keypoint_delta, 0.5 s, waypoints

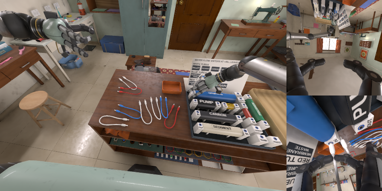R 362 540 515, -58 78 24, -57 -18 -81, 0, tips 0 -11 129, 23 87 141, 0 7 130, -23 87 141. L -188 163 425, 98 17 13, -13 1 99, 42, tips 0 31 129, 23 -103 129, 0 -29 131, -23 -102 129. Base. Head 6 50. Camera 1475, 0 77 63, 100 0 0

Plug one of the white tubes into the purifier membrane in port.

R502517495498500495503502503t500510494i500500500m500483490r500500500 L501500500499500505500500496t500500500i500500499m500500500r500500500 B500500500
